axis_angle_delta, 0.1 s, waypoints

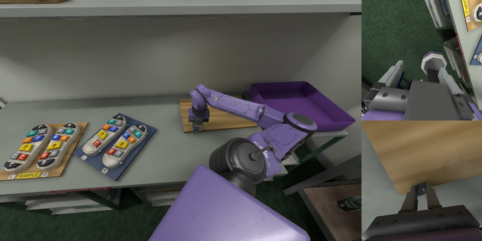R 283 -464 872, 0 0 -100, -81 -58 0, 25. L 484 332 1131, 0 0 -100, 0 -100 0, 94. Base. Head -54 48. Camera 96 -64 1417, 39 -54 -75, -81 -59 0

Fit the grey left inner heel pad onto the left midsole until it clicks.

right position: 0.0 0.0 0.2; rotation: -0.03 -0.12 -0.99 0.6; gripper: 0.0
left position: 0.0 0.0 0.0
base: 0.0 0.0 0.0
head: 0.5 -0.3
